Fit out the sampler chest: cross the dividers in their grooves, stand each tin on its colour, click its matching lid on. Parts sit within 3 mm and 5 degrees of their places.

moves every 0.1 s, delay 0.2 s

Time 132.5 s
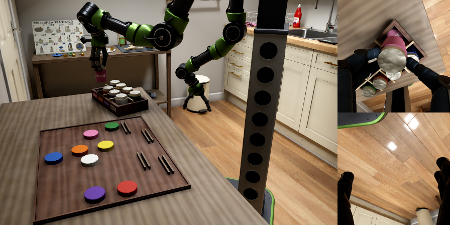C523 R540660650507599514407502536126t500425646i512574647m488574647e581550621 L424581581499600495525505597036t500525643i512471646m488473646e499541535

hold
hold
L501499499t500469487i500530489
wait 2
L502510499
L503521499
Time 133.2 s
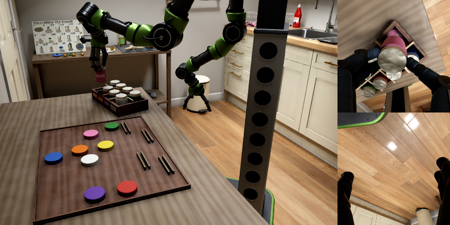C523 R540660650507599514407502536126t500425646i512574647m488574647e581550621 L423581581499600495525505597036t500526644i512472646m488473646e499541535

L503532499
L502536499499501500500
L501536499
L501533500
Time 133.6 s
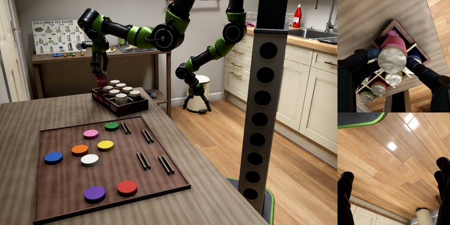C523 R540660650507599514407502536126t500425646i512574647m488574647e581550621 L424590580499600495525505597036t500526644i512472646m488473646e500541535

L501525500
L501517500
L501509500
hold
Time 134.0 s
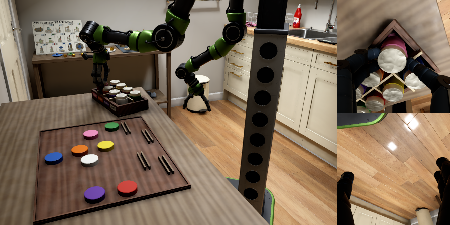C523 R540660650507599514407502536126t500425646i512574647m488574647e581550621 L424600580499600494526506596036t500526644i512472646m488473646e500541535

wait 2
Lt500484495i500516496m500515496
Lt500501500i500501500m500501500
Lt500501500i500499500m500499500
Lt500502500i500497500m500497500
Lt500503500i500497500m500497500
L500497498t500505501i500496500m500495500
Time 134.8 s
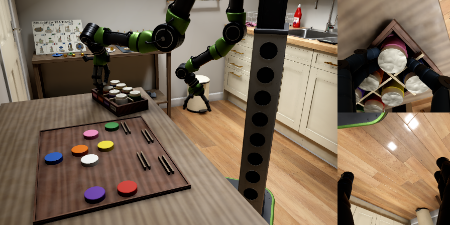C523 R540660650507599514407502536126t500425646i512574647m488574647e581550621 L424601580499600494526506596041t500528644i512470646m488471646e500541535

L499486493500498500500t500507501i500496500m500495500
L496475485500495500500t500506501i500498500m500497500
L490469467500490500500
L485470448500485500500t500501501
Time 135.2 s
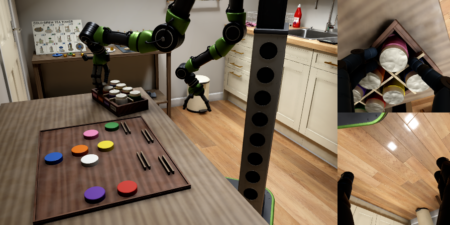C523 R540660650507599514407502536126t500425646i512574647m488574647e581550621 L423598579499600494524506597052t500534645i512465646m488466646e501542534

L482476433500481500500
L481483425500478500500
L482489421500477500500
L483493420500477500500
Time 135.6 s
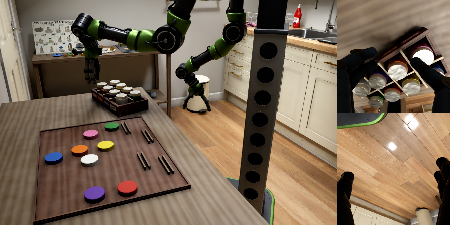C523 R541660650507599514407502536126t500425646i512574647m488574647e581550621 L417589559500600495504505600053t500536646i512465646m488466646e501543527

L486496420500477500500
L488498420500477501500
L491499419499477501500
L494499419499477501500
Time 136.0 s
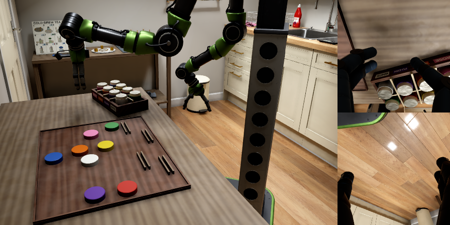C523 R540660649507599514407502536126t500425646i512574647m488574647e581550621 L411587531502600496476504597053t500535646i512465646m488466646e500543519

L496499418499478500500
L498499419500478500500
L500499419500478500500
L503500419499478501500
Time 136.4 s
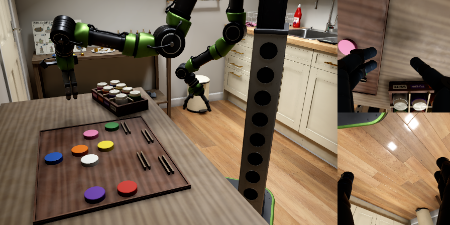C523 R540660649507599514407502536126t500425646i512574647m488574647e581550621 L409587506502600497454504589053t500535646i512465646m488466646e500542513

L505500419499478501500
L507502419499479501500
L508506420500479500500
L509513422499480500500
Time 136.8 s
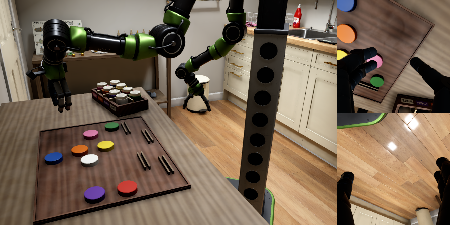C523 R540660649507599514407502536126t500425646i512574647m488574647e581550621 L410588474503600498430504571053t500535646i512465646m488466646e498539501

L509525430499482500500
L509535441499485501500
L507538460499490501500
L505534478499494501500
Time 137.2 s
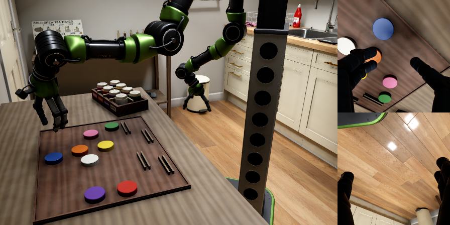C523 R540660649507599514407502536126t500425646i512574647m488574647e581550621 L412594452503600499417504556053t500535646i512465646m488466646e496536493

L503523492
hold
hold
hold
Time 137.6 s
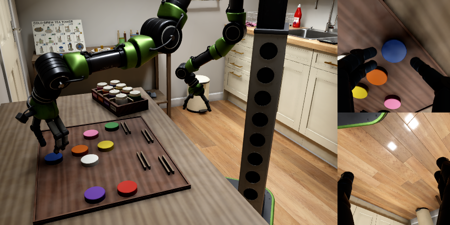C523 R540660649507599514407502536126t500425646i512574647m488574647e581550621 L413605443503600498413503550053t500535646i512465646m488466646e494533488

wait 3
L501498502
hold
hold
L501499501
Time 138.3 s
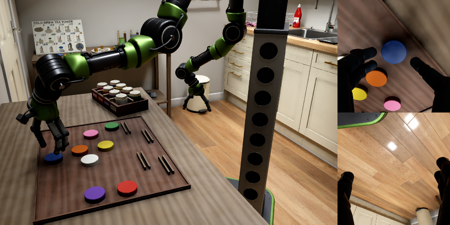C523 R540660649507599514407502536126t500425646i512574647m488574647e581550621 L413605443503600498413503550053t500535646i512465646m488466646e494533488

hold
hold
L500510500t500503500i500497500m500497500
L500520500
L501525501
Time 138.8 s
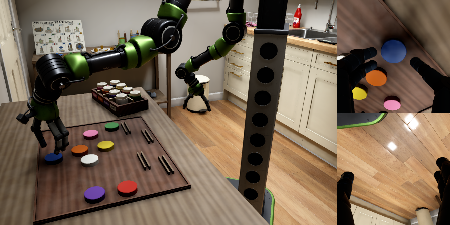C523 R540660649507599514407502536126t500425646i512574647m488574647e581550621 L413605444503600498413503550053t500535646i512465646m488466646e494533488

L501521501500501500500
L501512500
L501505500500500500500
hold
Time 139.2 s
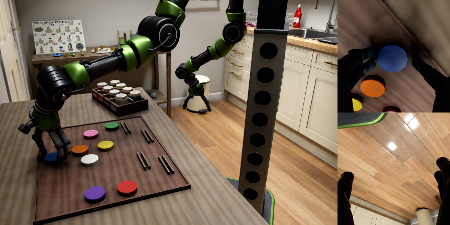C523 R540660649507599514407502536126t500425646i512574647m488574647e581550621 L413613444503600498414504550058t500538646i512463646m488463646e492532486

Lt500501500
hold
Lt500496500i500504500m500504500
Lt500490500i500510500m500505500
Lt500493500i500506500
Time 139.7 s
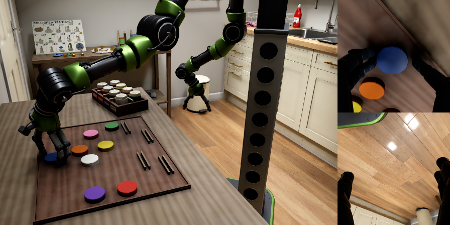C523 R540660649507599514407502536126t500425646i512574647m488574647e581550622 L413614444503600498413503550058t500538645i512463646m488464646e492531486

Li500505500m500505500
Lt500495500i500504500m500505500
Lt500499500m500505500
Lt500493498i500505499m500504499
Lt500478493i500515496m500515496
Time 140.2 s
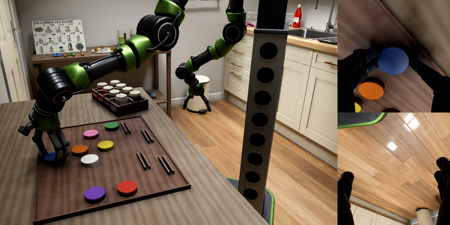C523 R540660649507599514407502536126t500425646i512574647m488574647e581550621 L412614444503600498413503550046t500533646i512470647m488469647e492531486

L502498501t500465486i500525492m500525492
L502486503t500466486i500525491m500525492
L502471506500501500500t500469488i500526492m500526492
L504454518500503500500t500471489i500525492m500525492
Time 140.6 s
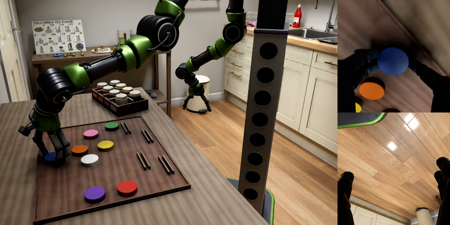C523 R540660649507599514407502536126t500425646i512574647m488574647e581550621 L413613444503600498413503550041t500529644i512471646m488470646e492531486

L506445531500505500500t500473490i500524492m500524493
L509447549500508500500t500473491i500523493m500523493
L511455561500511499500t500474491i500522493
L513467571500513499500
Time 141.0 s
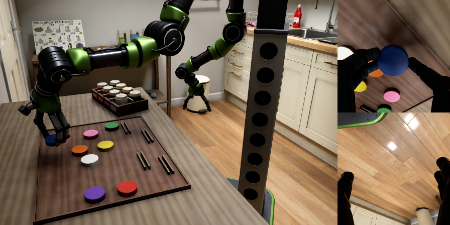C523 R540660649507599514407502536126t500425646i512574647m488574647e581550621 L414599450503600498415503553041t500529644i512471646m488470646e496536491

L513476576500514499500t500475492m500522494
L514485579500516500500
L514491580501517500500
L514495581501518500500
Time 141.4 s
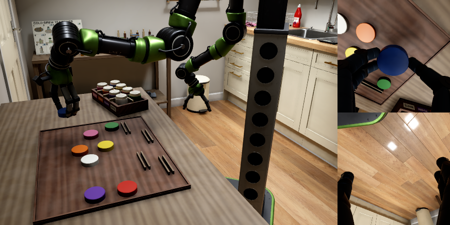C523 R540660649507599514407502536126t500425646i512574647m488574647e581550621 L418588474503600497424504565041t500529644i512471646m488470646e504542503

L513497581501518499500
L514499580501519499500
L514500580501520500500
L514500580501520500500
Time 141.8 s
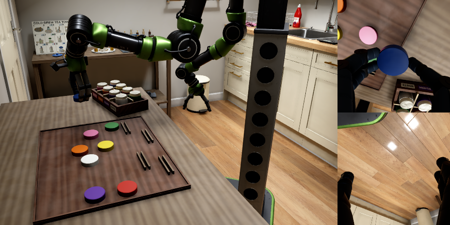C523 R540660649507599514407502536126t500425646i512574647m488574647e581550622 L423586505502600496442505581041t500529644i512472646m488470646e513547514

L513499580500521500500
L513499579500521500500
L513500579501521500500
L514500579501521500500
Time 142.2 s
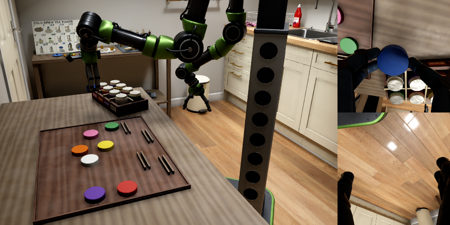C523 R540660649507599514407502536126t500425646i512574647m488574647e581550621 L427586533501600495464505593041t500529644i512472646m488470646e517548520

L514500580501521500500
L513501580501521500500
L513503579501520500500
L512507576501519500500
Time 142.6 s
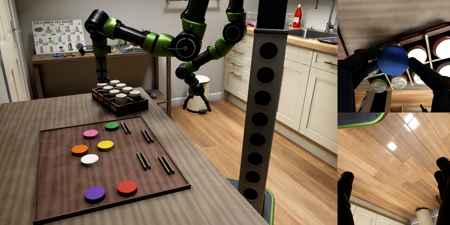C523 R540660650507599514407502536126t500425646i512574647m488574647e581550621 L432586560500600495488505599041t500529644i512472646m488470646e516548525

L512511571501517500500
L509516555501513500500
L507518537501508500500
L504514519501504500500
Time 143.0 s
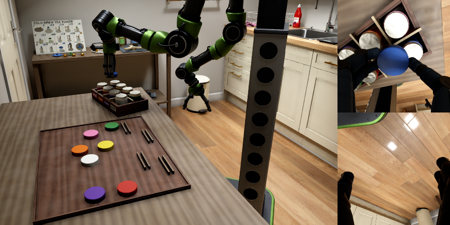C523 R540660650507599514407502536126t500425646i512574647m488574647e581550621 L436590585499600495509505599041t500529644i512472646m488470646e512546533

hold
hold
hold
hold
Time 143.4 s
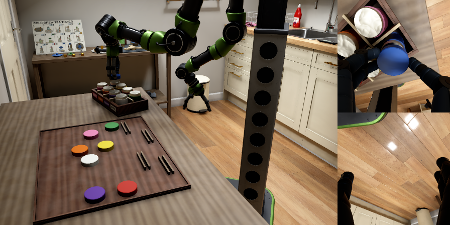C523 R540660650507599514407502536126t500425646i512574647m488574647e581550621 L437594590499600495513505599041t500529644i512472646m488470646e511545534

hold
L500500498
hold
hold
Lt500476493
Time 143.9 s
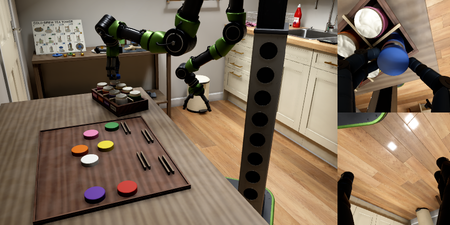C523 R540660650507599514407502536126t500425646i512574647m488574647e581550621 L437594589499600496513504599041t500529644i512472646m488470646e511545534

hold
hold
L501502499
L500505499
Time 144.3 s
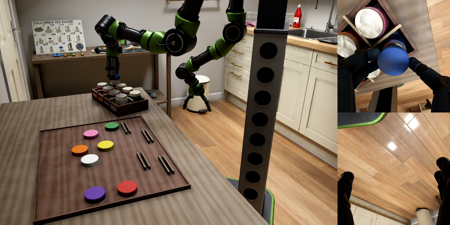C523 R540660650507599514407502536126t500425646i512574647m488574647e581550621 L437594589499600496513504599042t500530644i512472646m488471646e511545534

L500508499
L500508500i500520494m500520494
L501507500
L501507500
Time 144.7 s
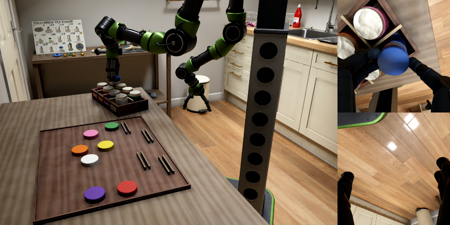C523 R540660650507599514407502536126t500425646i512574647m488574647e581550621 L436596589499600496513504599042t500530644i512472646m488471646e511545534

L501507499
L501506499
L501505500
L501504500
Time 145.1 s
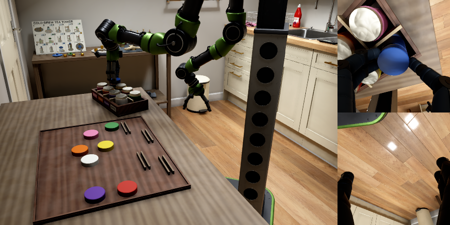C523 R540660650507599514407502536126t500425646i512574647m488574647e581550621 L436599589499600496513504599042t500530644i512472646m488471646e511545534

hold
hold
hold
L501501499t500488497i500511497m500511497
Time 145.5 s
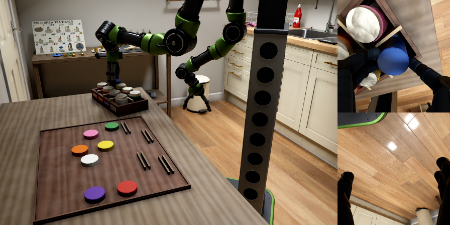C523 R541660650507599514407502536126t500425646i512574647m488574647e581550621 L436600589499600496513504599042t500530644i512472646m488471646e511545534

Lt500499500i500501500m500501500
Lt500501500i500499500m500499500
L501499499t500502500i500497500m500497500
L501496499t500503500i500496500m500496500
L501492499
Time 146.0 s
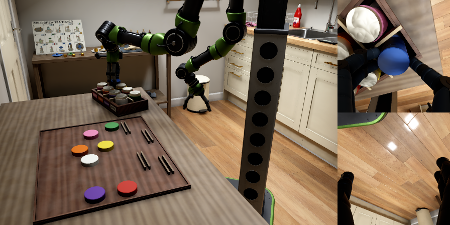C523 R541660650507599514407502536126t500425646i512574647m488574647e581550621 L437600589499600496513504599046t500532645i512470646m488469646e511545534

L501487499501500500500t500502500
L501484499502500500500i500498500
L501487499
Lt500501500i500498500
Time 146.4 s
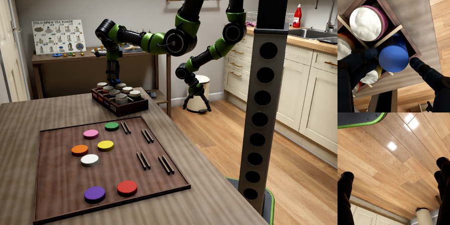C523 R540660650507599514407502536126t500425646i512574647m488574647e581550621 L437596589499600497513503599051t500535645i512467646m488466646e511546534

Lt500501501
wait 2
Lt500482500i500517501m500517501
L501499499
Li500516500m500516500
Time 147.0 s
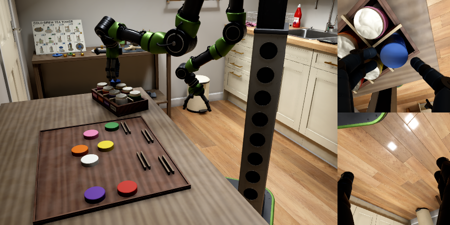C523 R540660650507599514407502536126t500425646i512574647m488574647e581550621 L437595589499600497513503599053t500535646i512466646m488466646e511546533

hold
hold
hold
hold
